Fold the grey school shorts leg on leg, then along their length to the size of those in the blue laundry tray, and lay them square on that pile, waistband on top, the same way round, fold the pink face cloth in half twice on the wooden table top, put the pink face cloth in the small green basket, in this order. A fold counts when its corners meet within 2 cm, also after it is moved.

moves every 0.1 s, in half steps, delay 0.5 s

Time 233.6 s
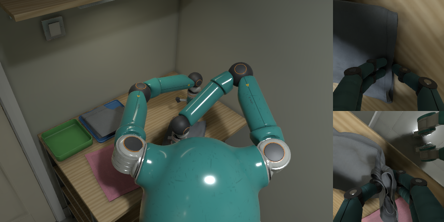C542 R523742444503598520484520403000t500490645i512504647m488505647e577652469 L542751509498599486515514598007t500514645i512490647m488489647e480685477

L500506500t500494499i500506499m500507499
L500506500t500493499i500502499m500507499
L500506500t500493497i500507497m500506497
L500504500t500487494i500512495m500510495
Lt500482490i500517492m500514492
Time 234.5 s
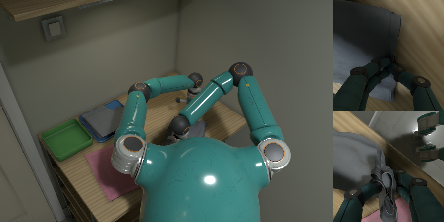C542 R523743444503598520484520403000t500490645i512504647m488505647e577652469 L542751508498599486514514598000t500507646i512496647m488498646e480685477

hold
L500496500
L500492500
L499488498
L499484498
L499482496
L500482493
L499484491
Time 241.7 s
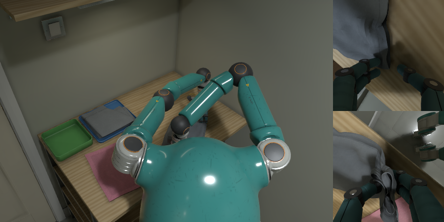C542 R523742444503598520484520403000t500490645i512504647m488505647e577652469 L561750510511595470516528595031t500525645i512477647m488477647e505689472

hold
hold
hold
hold
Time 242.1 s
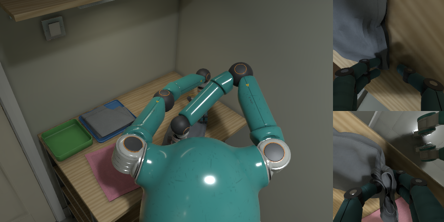C542 R523742444503598520484520403000t500490645i512504647m488505647e577652469 L561751511511595470516528595030t500524645i512477647m488477647e505690472

hold
L499500496t500496500i500505500m500505500
L497500492
L494502492t500495500i500505500m500505500
L494502495t500495500i500505500m500505500
L497500495t500496500i500505500m500505500
L499500496t500496500i500505500m500505500
L501502494t500496500i500505500m500505500
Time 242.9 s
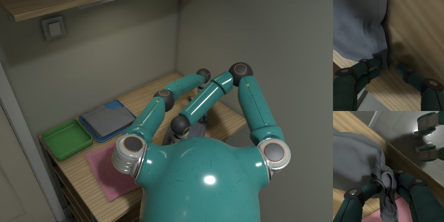C542 R523742444503598520484520403000t500490645i512504647m488505647e577652469 L561750510511595470516528595026t500522645i512479647m488479647e503690472

L499502496t500496500i500505500m500505500
L499500496t500496500i500505500m500505500
Lt500495500i500506500m500505500
Li500506500m500505500
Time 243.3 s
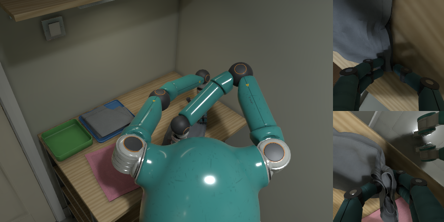C542 R523742444503598520484520403000t500490645i512504647m488505647e577652469 L560751509511595470516528595015t500517645i512485647m488485647e500690473

Lt500495500i500506500m500505500
Lt500495500i500506499m500506499
Lt500495500i500507499m500506499
Lt500494500m500506499
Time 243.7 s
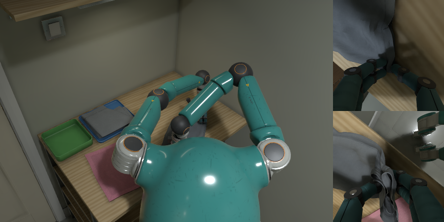C542 R523742444503598520484520403000t500490645i512504647m488505647e577652469 L560751508511595470516528595007t500513645i512489647m488490647e499690474

Lt500498499i500503499m500502499
Lt500491496i500508497m500507497
Lt500484492i500513494m500512494
Lt500481490i500516492m500515493
hold
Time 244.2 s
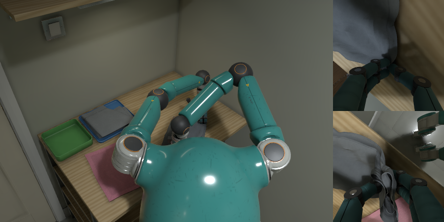C542 R523742444503598520484520403000t500490645i512504647m488505647e577652469 L560751508511595470516528595000t500508647i512495648m488495648e499690474

hold
hold
L500496500
L499490498
L499484498
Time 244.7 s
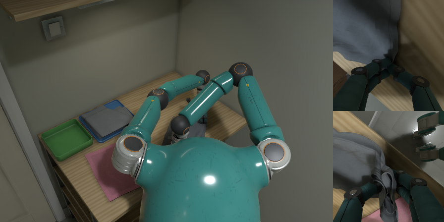C542 R523742444503598520484520403000t500490645i512504647m488505647e577652469 L560751508511595470516528595000t500506646i512497647m488497647e499690474

L499480498
L499478498
L499478498
L498476497
L497476495
L496476491
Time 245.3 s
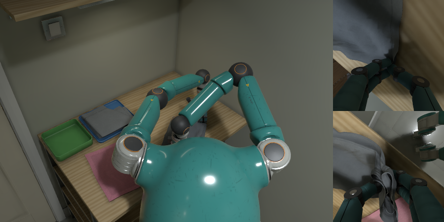C542 R523742444503598520484520403000t500490645i512504647m488505647e577652469 L560748507511595470516528595000t500506646i512497647m488498647e498689474

L496476488
L495476486
L496480483
L497484478
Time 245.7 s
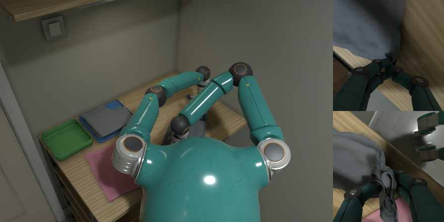C542 R523742444503598520484520403000t500490645i512504647m488505647e577652469 L559743507511595470516528595000t500503644i512497647m488502645e496686475

L498488477
L497494478
L497500478497500499500
L500504478
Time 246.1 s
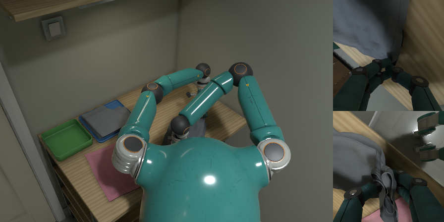C542 R523742444503598520484520403000t500490645i512504647m488505647e577652469 L558738504511595470516528595000t500503644i512497647m488502645e492683476

L500506483
L503508486
L502508489
L500506493
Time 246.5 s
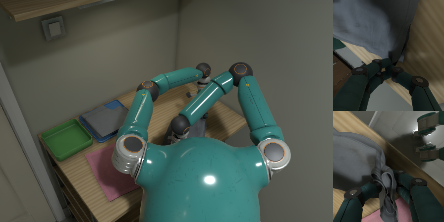C542 R523742444503598520484520403000t500490645i512504647m488505647e577652469 L558736499511595470516528595000t500503644i512497647m488502645e487683476

hold
hold
hold
L502504503
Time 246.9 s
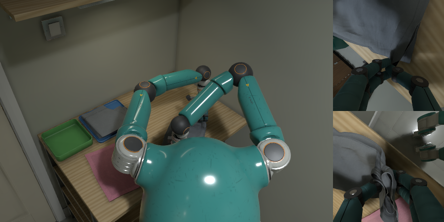C542 R523742444503598520484520403000t500490645i512504647m488505647e577652469 L558738495511594469516529594000t500503644i512497647m488502645e486684476

L505510504
L508516504
L509518506
L510518510
L510518510
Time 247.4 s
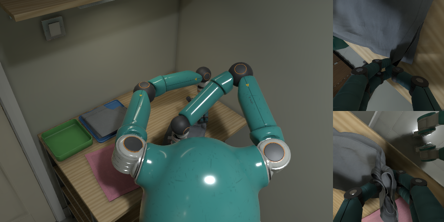C542 R523742444503598520484520403000t500490645i512504647m488505647e577652469 L558738495511594469516529594000t500503644i512497647m488502645e486684476

L510518510503500501500
L510518510
L510518510
L508518512
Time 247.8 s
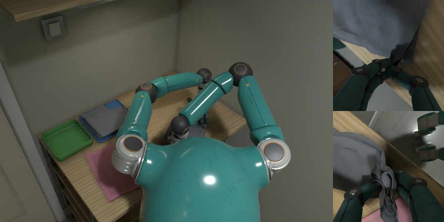C542 R523742444503598520484520403000t500490645i512504647m488505647e577652469 L559742496511594469516529594000t500503644i512497647m488502645e489686476

L505514511
L505510507
L502506503
hold
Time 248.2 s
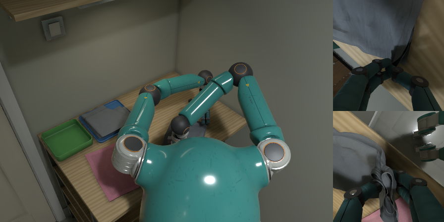C542 R523742444503598520484520403000t500490645i512504647m488505647e577652469 L562746498511595470516528595000t500503644i512497647m488502645e493688475

hold
hold
L500502500
L500504500
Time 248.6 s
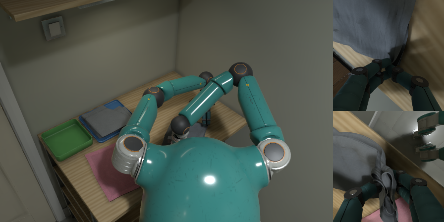C542 R523742444503598520484520403000t500490645i512504647m488505647e577652469 L563748500511595470516528595000t500503644i512497647m488502645e495689475

L500506500
L500508500
L500508500
L500506500
L500506500
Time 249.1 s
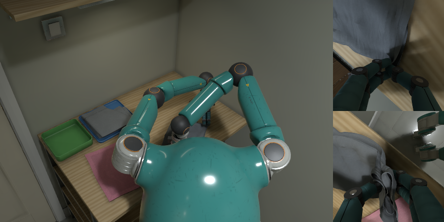C542 R523742444503598520484520403000t500490645i512504647m488505647e577652469 L563749501511595470516528595000t500503644i512497647m488502645e495689475

L500508500
hold
L500500500
hold
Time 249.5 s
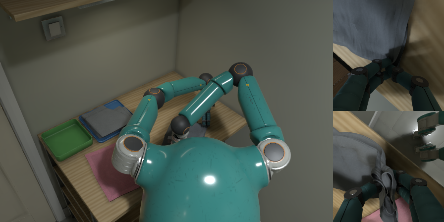C542 R523742444503598520484520403000t500490645i512504647m488505647e577652469 L563750501511595470516528595000t500503644i512497647m488502645e495690475

hold
hold
hold
hold
